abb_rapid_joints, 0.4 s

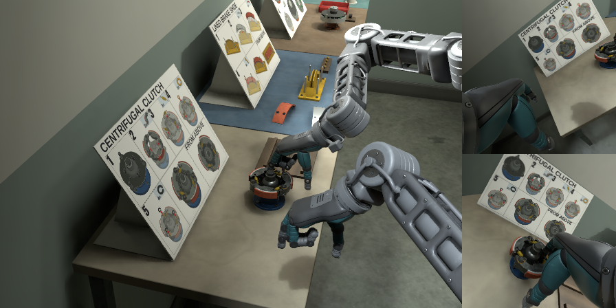R joints 68 64 -87 137 29 -90 102, 449 -226 61, 11 2 -99, 90 -43 9, 60, tips 15 -8 124, 14 92 127, 7 43 74, -10 40 66. L joints 82 54 -79 129 57 -77 60, 469 118 159, 0 0 -100, -95 30 0, 56, tips 15 2 124, 15 -95 126, 6 -44 74, -10 -40 66. Torso joints 289. Base. Camera 656 793 802, -6 -84 -55, -100 7 1
T_ROB_R: MoveAbsJ [68.2,63.8,-86.9,136.8,29.2,-90.0,102.0], vmax, fine, tool0;
T_ROB_R: g_MoveTo 60.2;
T_ROB_R: Set_thumb [15.0,-7.7,124.0];
T_ROB_R: Set_index [13.8,91.8,127.0];
T_ROB_R: Set_middle [6.6,43.2,74.0];
T_ROB_R: Set_ring [-9.6,39.8,66.1];
T_ROB_L: MoveAbsJ [81.9,53.8,-79.4,129.5,57.4,-76.7,59.7], vmax, fine, tool0;
T_ROB_L: g_MoveTo 55.9;
T_ROB_L: Set_thumb [15.3,1.7,124.0];
T_ROB_L: Set_index [14.9,-95.0,125.6];
T_ROB_L: Set_middle [6.2,-43.5,74.4];
T_ROB_L: Set_ring [-9.8,-40.2,66.1];
Set_torso [288.6];
Set_base [0.0,0.0,0.0];

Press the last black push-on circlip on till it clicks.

T_ROB_R: MoveAbsJ [71.4,64.9,-86.3,138.3,32.6,-91.3,101.4], vmax, fine, tool0;
T_ROB_R: g_MoveTo 61.5;
T_ROB_R: Set_thumb [15.0,-7.6,124.0];
T_ROB_R: Set_index [13.7,94.4,125.9];
T_ROB_R: Set_middle [6.6,43.2,74.2];
T_ROB_R: Set_ring [-9.6,39.8,66.2];
T_ROB_L: MoveAbsJ [82.0,53.8,-79.3,129.4,57.5,-76.8,59.7], vmax, fine, tool0;
T_ROB_L: Set_middle [6.3,-43.5,74.5];
T_ROB_L: Set_ring [-9.8,-40.2,65.8];
